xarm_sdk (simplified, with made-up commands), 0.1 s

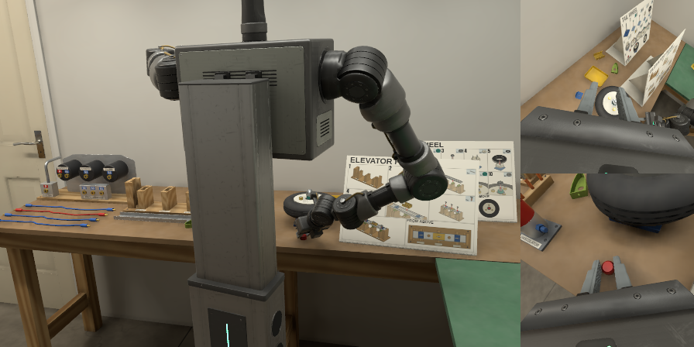R 364 5 822, 51 56 -66, 74 -68 0, 23. L 551 132 1196, 48 -58 -66, -77 -64 0, 34. Base. Camera -989 -513 1444, 86 43 -27, 43 -90 -5
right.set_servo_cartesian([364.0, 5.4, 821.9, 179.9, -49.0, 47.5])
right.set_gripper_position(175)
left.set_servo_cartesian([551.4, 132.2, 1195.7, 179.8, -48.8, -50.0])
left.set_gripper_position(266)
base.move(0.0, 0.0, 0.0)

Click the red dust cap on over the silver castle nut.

right.set_servo_cartesian([367.2, 5.8, 854.8, 179.9, -49.1, 47.2])
right.set_gripper_position(0)
left.set_servo_cartesian([551.7, 132.1, 1195.4, 179.9, -48.8, -50.0])
